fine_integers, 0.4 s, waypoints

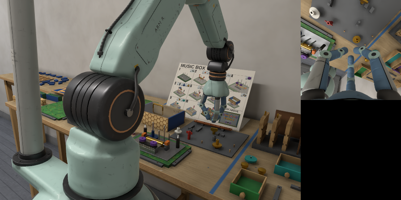R 513 -12 136, 0 0 -100, 7 -100 0, 17, tips 0 -17 146, 14 8 147, -14 8 147. Base. Camera -289 -337 466, 75 59 -30, 62 -78 1
51337,-1187,13558,-31352,-1115,58,1686,0,-1689,14636,1393,796,14708,-1417,817,14685,0,0,0

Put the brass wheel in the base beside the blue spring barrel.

52400,-3355,10906,-31434,-295,-37,1663,0,-1696,14635,1333,745,14688,-1403,819,14688,5,7,0
